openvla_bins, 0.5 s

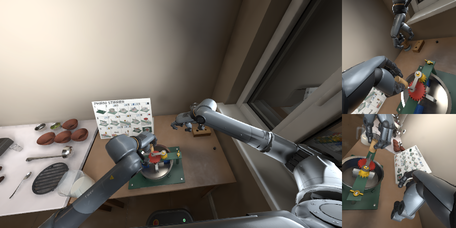R 62 92 677, -1 69 72, -94 -26 24, 24, tips 17 18 108, 26 74 109, 6 44 75, -13 40 66. L -103 169 575, 2 66 75, -41 70 -59, 15, tips 17 -33 123, 25 -64 124, 6 -65 124, -14 -43 56. Base. Head -4 46. Camera 798, 0 -69 -72

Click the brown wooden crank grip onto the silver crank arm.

128 128 128 128 128 128 63 128 128 128 128 128 128 128 128 128 128 128 128 125 136 135 131 139 117 1 128 128 128 128 128 128 128 128 128 128 128 128 128 128 128 128 128
